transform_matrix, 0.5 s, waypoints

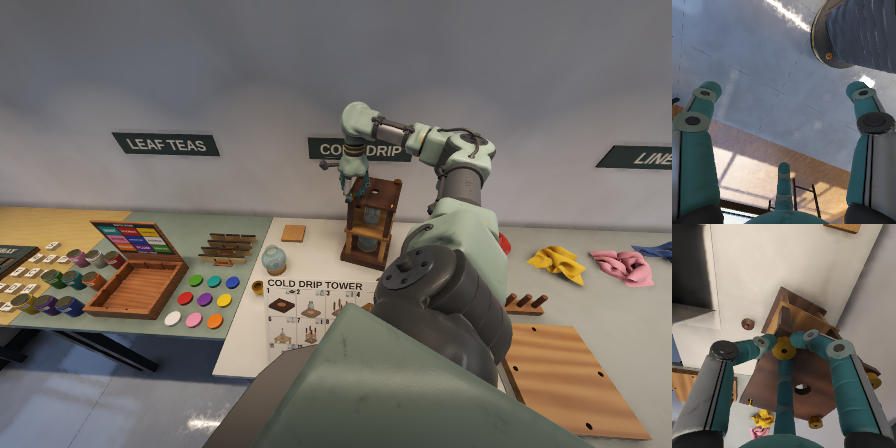R 361 -611 334, 0 0 -100, 19 -98 0, 21, tips 0 -18 146, 17 7 145, -15 11 146. L 95 539 450, 0 0 -100, 0 -100 0, 142, tips 0 82 147, 71 -41 147, -71 -41 147. Base. Head -57 43. Camera 70 -70 778, 40 -61 -69, -84 -55 0
right matrix: 0.982 0.189 -0.003 0.361 0.189 -0.982 0.001 -0.611 -0.003 -0.001 -1.000 0.334; gripper: 0.021; thumb: 0.000 -0.018 0.146; index: 0.017 0.007 0.145; middle: -0.015 0.011 0.146
left matrix: 1.000 -0.001 -0.003 0.095 -0.001 -1.000 0.001 0.539 -0.003 -0.001 -1.000 0.450; gripper: 0.142; thumb: 0.000 0.082 0.147; index: 0.071 -0.041 0.147; middle: -0.071 -0.041 0.147
base: 0.000 0.000 0.000
head: -0.991 0.755

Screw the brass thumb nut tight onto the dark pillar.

right matrix: 0.969 -0.249 -0.004 0.361 -0.249 -0.969 0.002 -0.611 -0.004 -0.001 -1.000 0.333; gripper: 0.006; thumb: 0.000 -0.007 0.140; index: -0.002 0.006 0.137; middle: -0.004 -0.004 0.138
left matrix: 1.000 0.000 -0.003 0.095 0.000 -1.000 0.002 0.538 -0.003 -0.002 -1.000 0.451
